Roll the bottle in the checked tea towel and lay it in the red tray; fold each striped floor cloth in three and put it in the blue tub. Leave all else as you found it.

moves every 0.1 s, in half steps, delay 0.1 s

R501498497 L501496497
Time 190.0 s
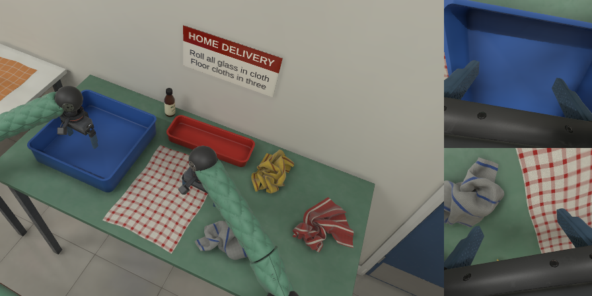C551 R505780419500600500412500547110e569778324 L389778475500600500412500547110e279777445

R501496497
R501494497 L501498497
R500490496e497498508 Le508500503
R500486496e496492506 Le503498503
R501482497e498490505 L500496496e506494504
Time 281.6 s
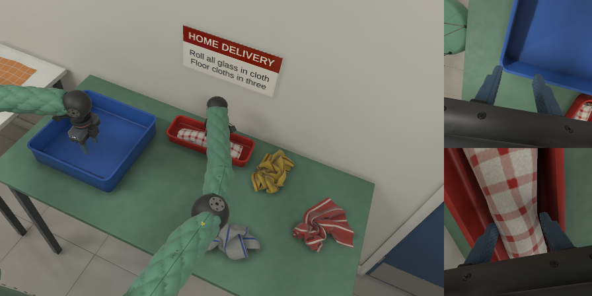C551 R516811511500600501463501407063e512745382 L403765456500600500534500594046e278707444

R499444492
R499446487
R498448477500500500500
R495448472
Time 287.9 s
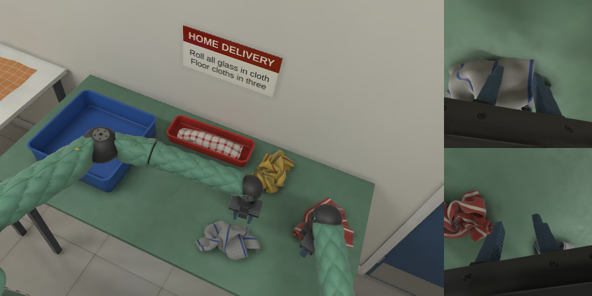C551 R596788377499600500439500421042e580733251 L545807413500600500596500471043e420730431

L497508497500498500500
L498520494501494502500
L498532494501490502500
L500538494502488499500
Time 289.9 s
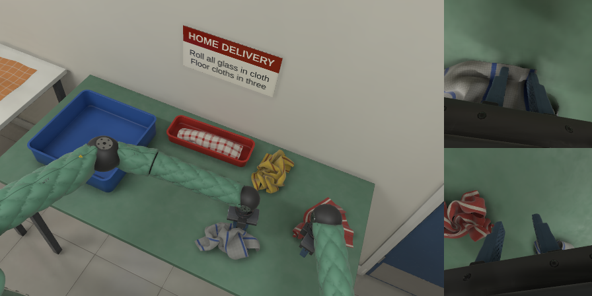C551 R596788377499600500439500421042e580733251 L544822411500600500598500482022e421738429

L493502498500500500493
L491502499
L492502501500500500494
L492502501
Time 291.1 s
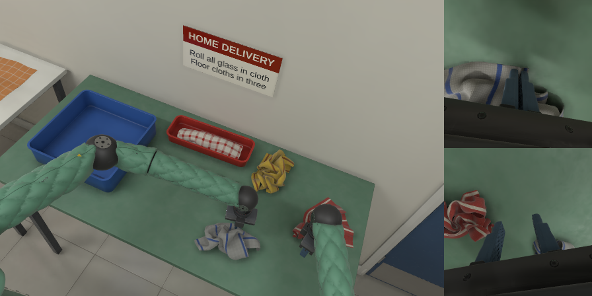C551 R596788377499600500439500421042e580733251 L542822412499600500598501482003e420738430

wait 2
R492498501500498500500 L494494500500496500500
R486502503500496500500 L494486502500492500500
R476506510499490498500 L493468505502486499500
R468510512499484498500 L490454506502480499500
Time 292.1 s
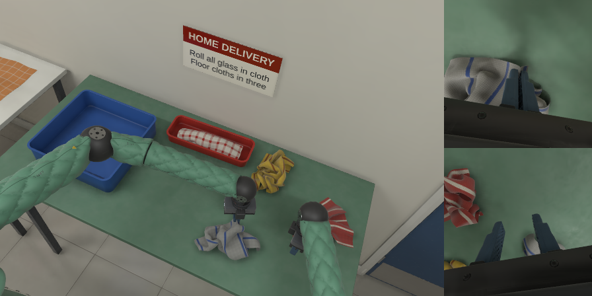C551 R587792381500600500454500411042e580735254 L540811415500600500600500506003e416732434

R465510514500482500500 L478472511500466500500
R467508513500484500500 L477474511500466500500
R466508511500486500500 L476474510500466500500
R465508509500486500500 L475476512500466500500e491492506
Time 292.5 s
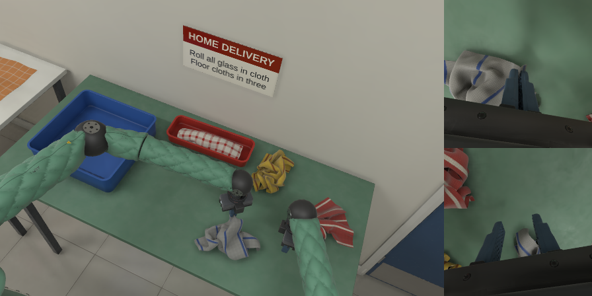C551 R580795384500600499465499406042e580737257 L535805417499600501595500531003e412729437

R466508511500484500500 L471476514500466500500
R468508511500484500500e500506528 L471478514500466500500
R468506511500486500500e499508526 L471480514500466500500
R469504510502486499500e499512524 L467482515500464500500
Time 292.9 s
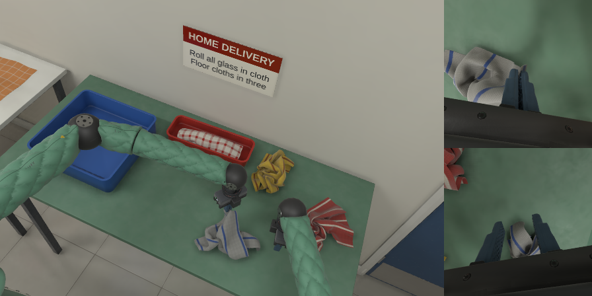C551 R574798387500600499476499403042e580738260 L530801420499600501584500554003e407726441

R469506508500484500500e499514524 L467484515500464500500
R473502508500484500500 L465486516500466500500
R473502508500484500500 L464488517500466500500
R474502506500486500500 L462490517500466500500
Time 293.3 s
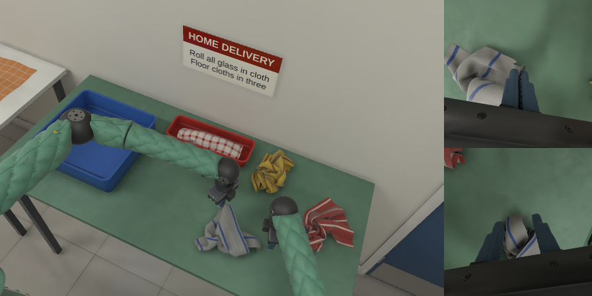C551 R568799389500600500487500401042e580739263 L523798424500600501567500574003e400724444

R476500505500486500500 L466492518500468500500
R482498503500488500500 L469494514500474500500
R488498503500492500500 L476496510500482500500
R492496501 L484496504500488500500
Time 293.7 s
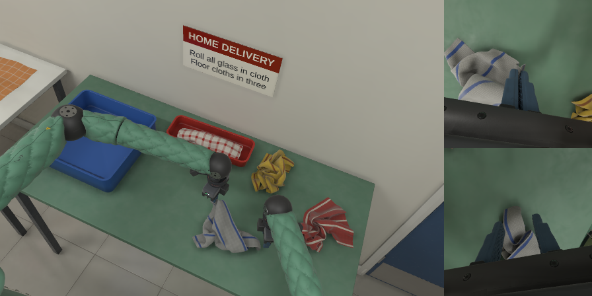C551 R564800390500600500497500400042e580740264 L517798427499600501550500587003e393724448

R496496500500498500500 L492496501500494500500
hold
hold
hold
hold
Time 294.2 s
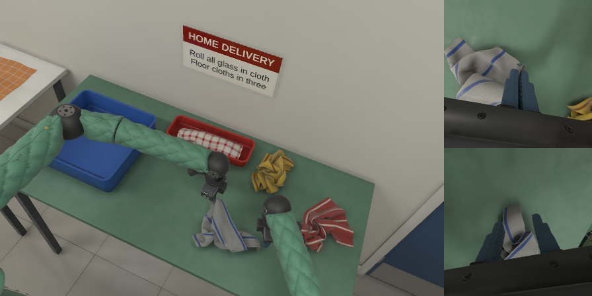C551 R564800390500600499498499400042e580740265 L516797428499600500547500588003e392724448

hold
R494504502502506499504
R490514508502514499512
R487526511500520500500
R488534513500524500506
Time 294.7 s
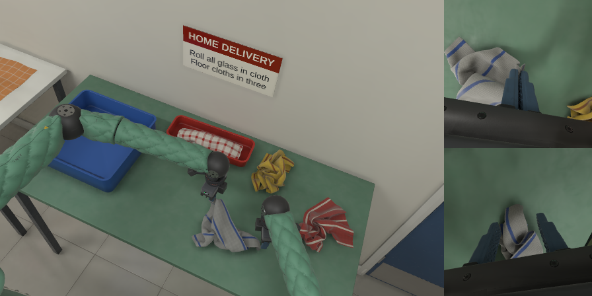C551 R563802392500600500491500400054e579741265 L516797428499600500547500588003e391724448

R487538511500524500500
R490538508502522499500
R493540503502514499500
R492542501
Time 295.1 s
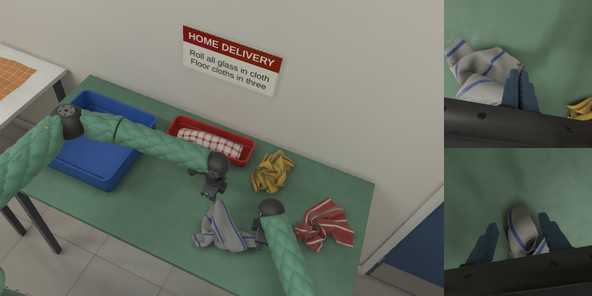C551 R561812394500600500475500403060e579745268 L516798428499600500547500588003e392724448

R494536502
R496530501e497512519
R497524499
R497516499
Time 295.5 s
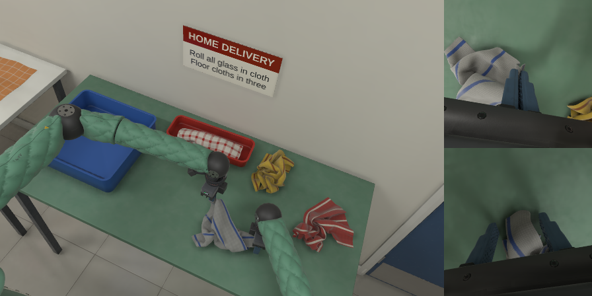C551 R561820394500600501474501403060e578748269 L516797428499600500547500588003e392724448

R497510499
R497502499
R497498499
hold
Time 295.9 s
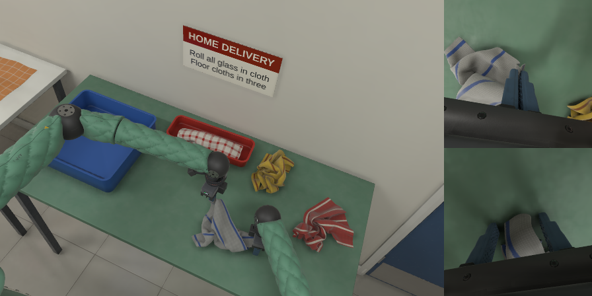C551 R561822394500600501474501403060e578749269 L516797428499600500547500588003e392724448

hold
R497496497500500500493
hold
R496496495
R496496495500500500493
hold
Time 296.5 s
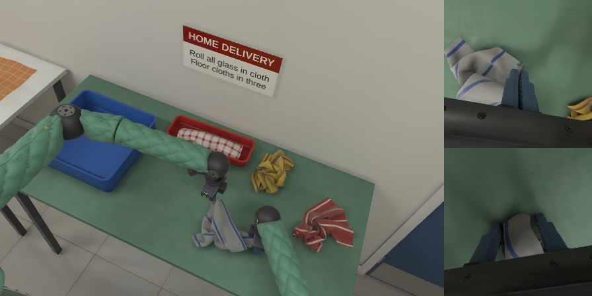C551 R560822394500600501474501403053e578749269 L516797428499600500547500588003e392724448

R497496497499500498493
R496496495
R496496495500500500493
R498496494
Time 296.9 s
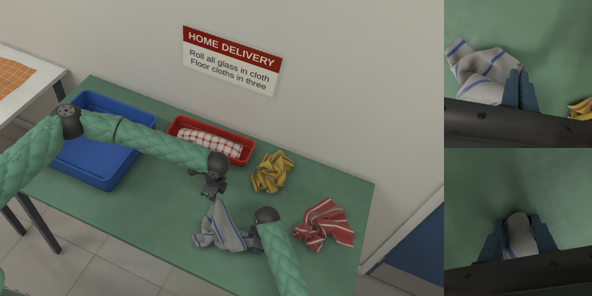C551 R560822393500600500474500403039e578748269 L516797428499600500547500588003e392724448

R498496494500500500493
R497496497
R497496499500500500493
hold
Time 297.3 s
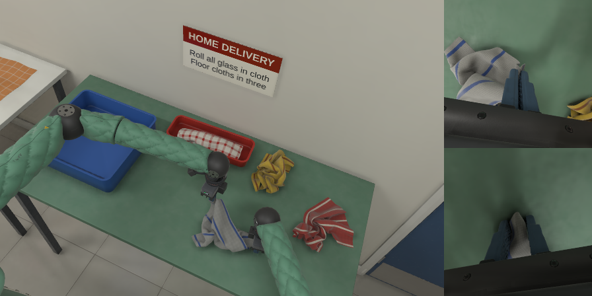C551 R560822392500600500474500403025e578748268 L516797428499600500547500588003e392724448

R497496499500500500493
hold
R497498499500500500496
hold
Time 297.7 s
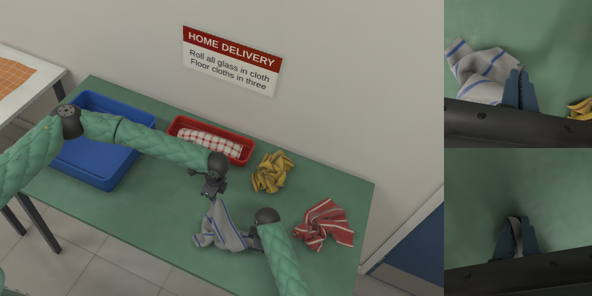C551 R560822392500600500474500403011e578748268 L516797428499600500547500588003e392724448

R497496499500500500497
hold
hold
hold
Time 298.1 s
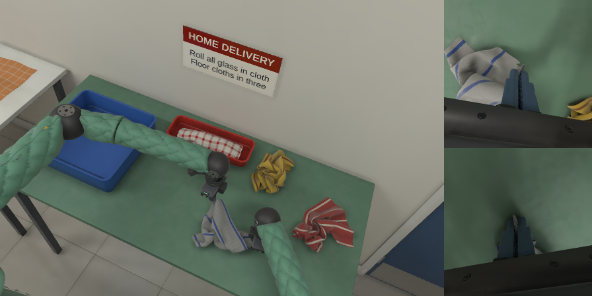C551 R560822392500600500474500403003e578748268 L516797428499600500547500588003e392724448

hold
R498490501500500500504 L496492500
R496482501 L494488500
R496470501501502497500 L492478501
R494458502499506498500 L488468503e502490499
R495442504500506500500 L485456506e498484501
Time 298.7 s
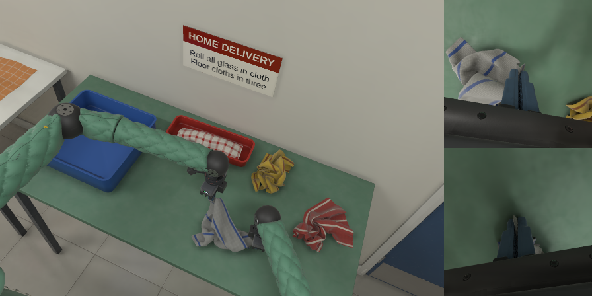C551 R560819393500600501473501404003e578747268 L515796428499600501547500588003e391723449

R493432505500508500500 L483450507e496482501
R492422507500508500500 L480442508e493480505
R489418511500510500500e502496521 L476438510e491478504
R490416513500510500500e503486529 L476436510e491476506
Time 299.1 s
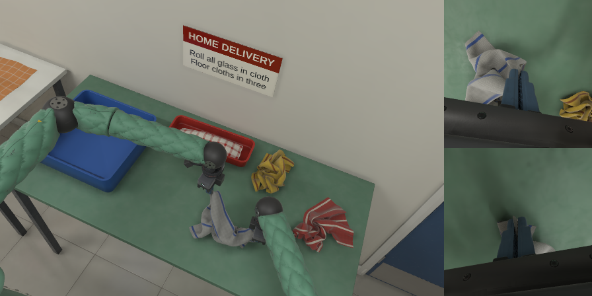C551 R559806394500600501468501405003e579743269 L512785430500600501547500588003e387717450

R491418514498508501500e502482532 L476438510e491478499
R490412517500506500500e501480536 L475436512e488478503
R486414518500504500500e500484539 L475436514e488478503
R484416519500504500500e499484541 L475438514e492482501
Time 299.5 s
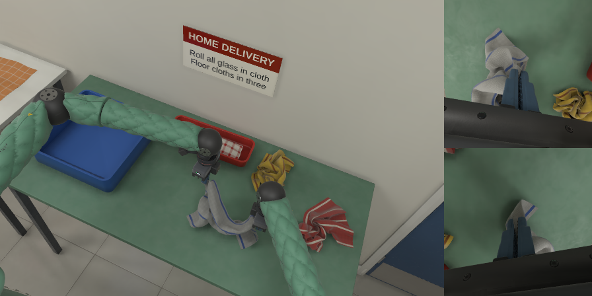C551 R558788397500600501462501407003e580739272 L507772433500600501547500588003e382710452

R483414522500504500500 L474438515e492478501
R481416523500504500500 L474438515e487476501
R480416525500504500500 L474438517
R480418525500504500500 L473438519
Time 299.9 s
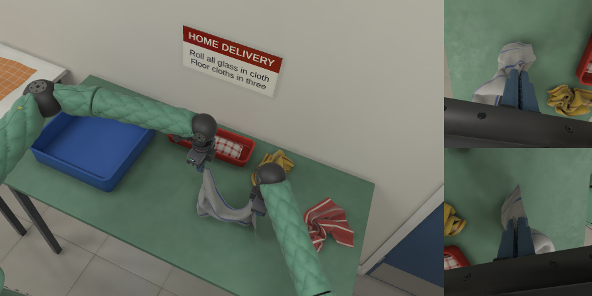C551 R554771402500600501460501408003e580734279 L502760436500600501547500588003e376703453

R479418528500504500500 L473438519
R477420528500504500500e492476561 L473440519
R474420532500504500500e492458561 L470438522
R474422532500506500500e493446552 L468438523
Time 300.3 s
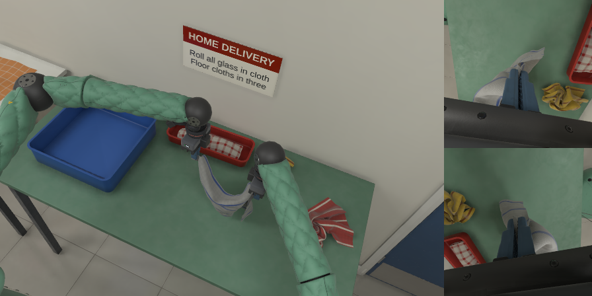C551 R550754408500600500457500410003e579729289 L497747440500600500547500588003e371698454

R471426531e492440550 L468444523
R472428533500504500500e488440552 L466442524e500498500
R470430533e484440553 L463444527e485484500
R467430537e483438554 L462444530
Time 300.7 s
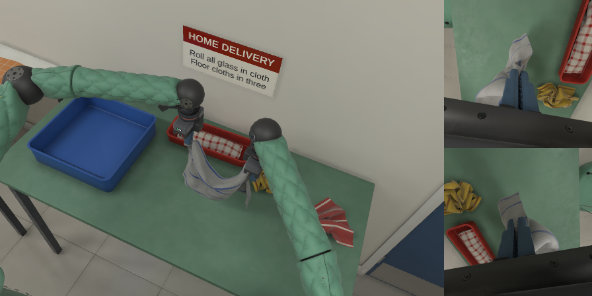C551 R545739415500600500454500411003e578716298 L491735446499600500547500588003e365693454

R463434538502502499500e480448557 L459444533
R458438540e476448563 L456448537
R455440544e473450567 L456446541
R455444544e470450566 L454448542
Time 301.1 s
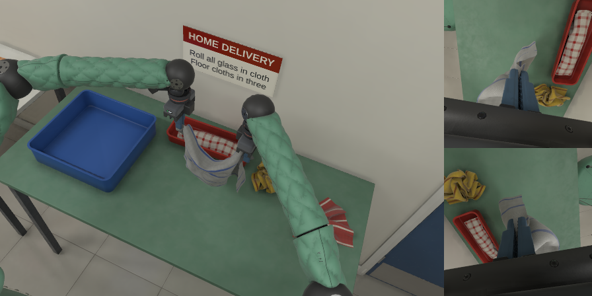C551 R538725424500600500453500412003e574703307 L483724453500600500547500588003e357687454

R458454540e470448555 L457458538
R464460534e472454548 L464464534
R470466527 L471470524
R480480514 L480480514
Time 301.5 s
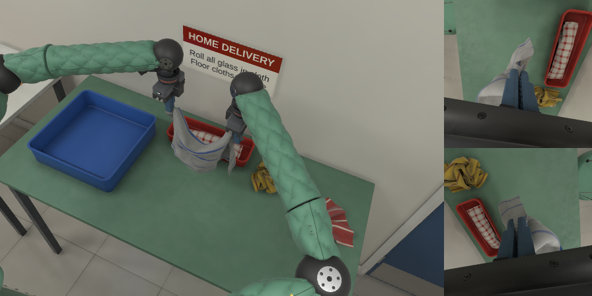C551 R530715433500600500453501412003e569690316 L475715462500600500547500588003e350683454

R488486509 L487486510
R493492505
hold
hold
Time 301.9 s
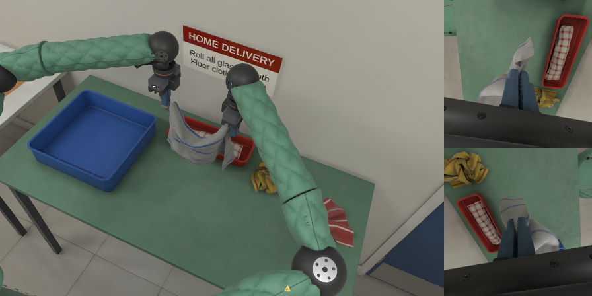C551 R527712436500600501453501412003e567689319 L472712465499600500547500588003e348683454

L496496500
R495496498 L496496500
hold
hold
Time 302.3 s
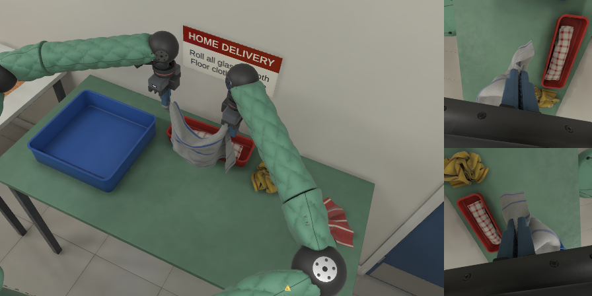C551 R527712436500600501453501412003e567689319 L472712465499600500547500588003e348683454

R495496498
hold
hold
hold
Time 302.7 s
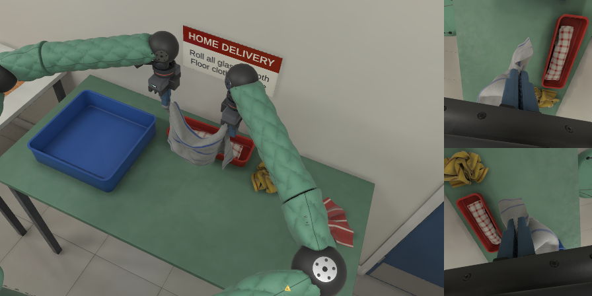C551 R527712436500600501453501412003e567689319 L472712465499600500547500588003e348683454

hold
hold
hold
hold
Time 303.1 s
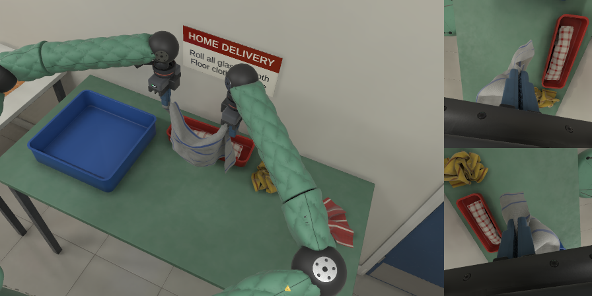C551 R527712436500600501453501412003e567689319 L472712465499600500547500588003e348683454

hold
hold
hold
hold
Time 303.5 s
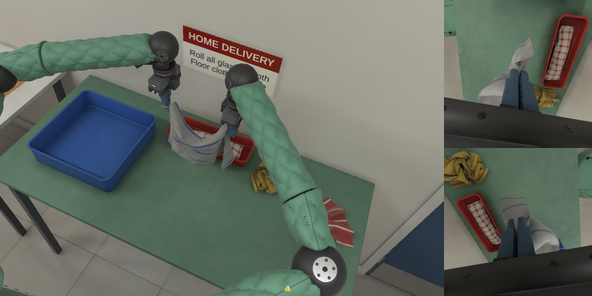C551 R527712436500600501453501412003e567689319 L472712465499600500547500588003e348683454

hold
hold
hold
hold
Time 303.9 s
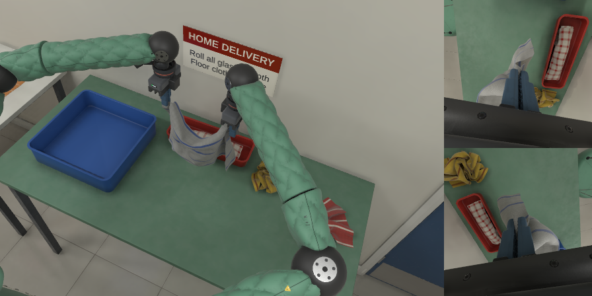C551 R527712436500600501453501412003e567689319 L472712465499600500547500588003e348683454

hold
hold
hold
hold
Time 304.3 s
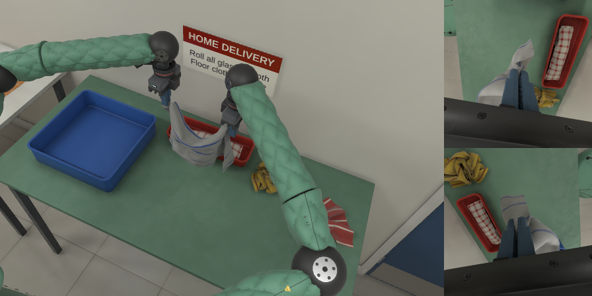C551 R527712436500600501453501412003e567689319 L472712465499600500547500588003e348683454

hold
hold
hold
hold
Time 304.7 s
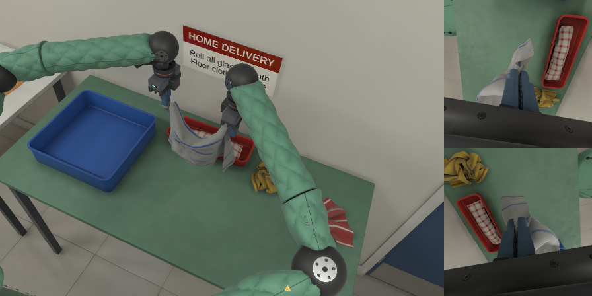C551 R527712436500600501453501412003e567689319 L472712465499600500547500588003e348683454

hold
hold
hold
hold
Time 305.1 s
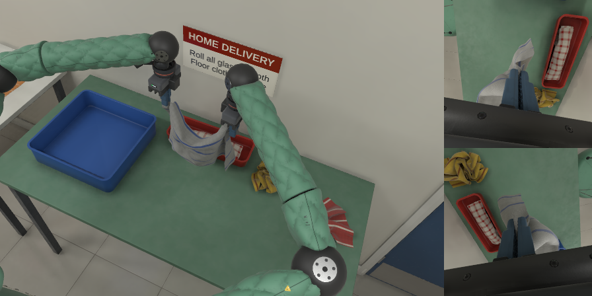C551 R527712436500600501453501412003e567689319 L472712465499600500547500588003e348683454

hold
hold
hold
hold
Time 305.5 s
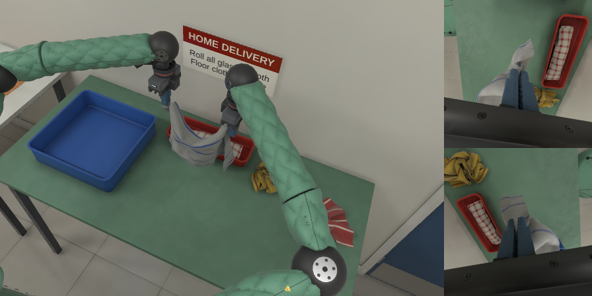C551 R527712436500600501453501412003e567689319 L472712465499600500547500588003e348683454

hold
hold
hold
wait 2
R497500499 L496500500
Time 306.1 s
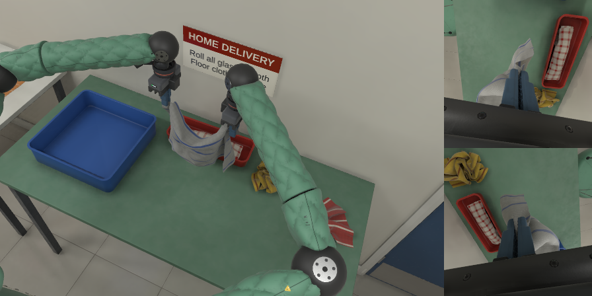C551 R527712436500600501453501412003e567689319 L472712465499600500547500588003e348683454

R498506501 L496506501
R501516504 L498516505
R502524506 L497524510
R506534509 L497534514
